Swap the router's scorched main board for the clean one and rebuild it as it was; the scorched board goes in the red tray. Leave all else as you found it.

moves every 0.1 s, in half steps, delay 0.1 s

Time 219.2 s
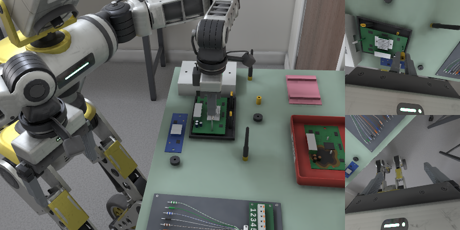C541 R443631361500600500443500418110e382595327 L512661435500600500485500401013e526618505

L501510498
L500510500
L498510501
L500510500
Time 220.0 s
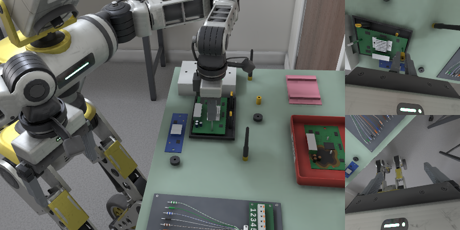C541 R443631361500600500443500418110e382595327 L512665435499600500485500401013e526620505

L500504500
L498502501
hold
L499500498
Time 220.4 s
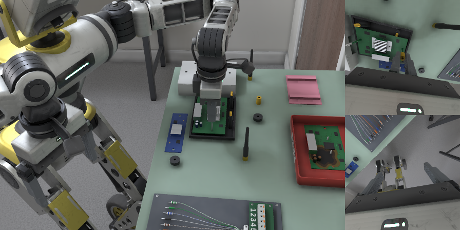C541 R443631361500600500443500418110e382595327 L512665435500600500485500401013e526620505

hold
L501502498
L502502499
hold
L502502501
hold
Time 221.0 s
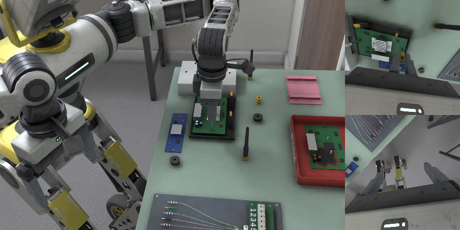C541 R443631361500600500443500418110e382595327 L513665435499600500485500401013e526620505

L501502502
hold
L499502502
hold
L498502501
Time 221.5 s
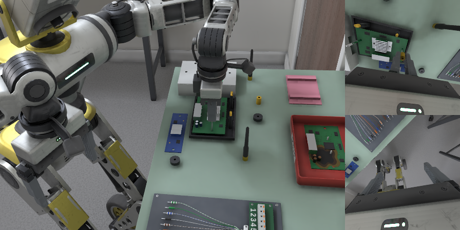C541 R443631361500600500443500418110e382595327 L513666435500600500485500401013e526620506

L499502498
L499504498
L502508499
L500510500
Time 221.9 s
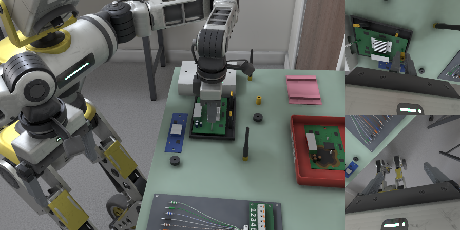C541 R443631361500600500443500418110e382595327 L513667435500600500485500401013e526621505

L500510500
L500510500
L500510500
L500510500
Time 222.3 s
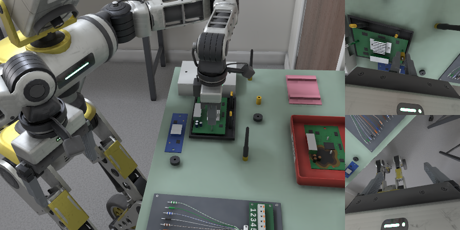C541 R443631361500600500443500418110e382595327 L513669435500600500485500401013e526622505

L500510500
L500510500
L500510500
L500510500
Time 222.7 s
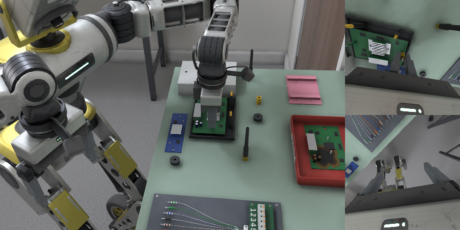C541 R443631361500600500443500418110e382595327 L513671435500600500485500401013e526622506

L500510500
L500510500
L500510500
L500510500
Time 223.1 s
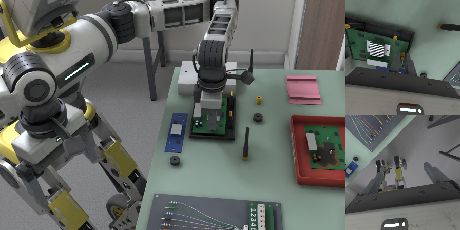C541 R443631361500600500443500418110e382595327 L513673435499600500485500401013e526623506

L500510500
L500508500
hold
hold
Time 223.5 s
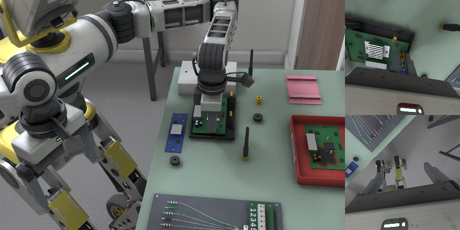C541 R443631361500600500443500418110e382595327 L513675435500600500485500401013e526624506

L500500500500500500515
hold
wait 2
L500498500
L500482500
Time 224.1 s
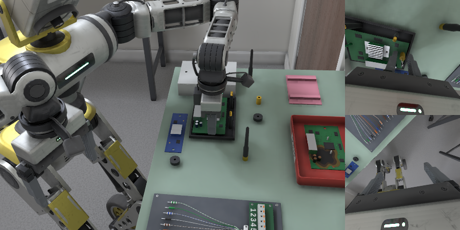C541 R443631361500600500443500418110e382595327 L513675435500600500485500401028e526624506

L500460500
L505434503
L514424511
L537450533
